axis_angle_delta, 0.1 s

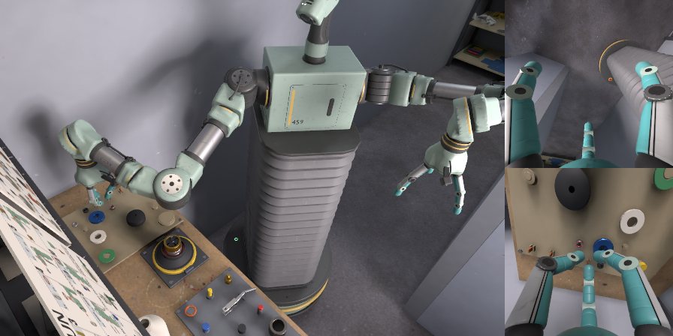R 196 -652 75, -1 1 -100, 41 -91 -1, 16, tips 0 -16 147, 14 8 147, -14 8 147. L 404 239 262, 0 0 -100, 0 -100 0, 142, tips 0 82 147, 71 -41 147, -71 -41 147. Base. Camera 974 -329 929, -71 13 -69, 12 99 5

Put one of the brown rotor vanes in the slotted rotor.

right position: -2.6 -3.1 -1.0; rotation: -0.05 -0.02 -1.00 13.1; gripper: 1.6; thumb: 0.0 0.1 0.0; index: 0.0 0.0 0.0; middle: 0.0 0.0 0.0
left position: 0.0 0.0 0.0
base: 0.0 0.0 0.0
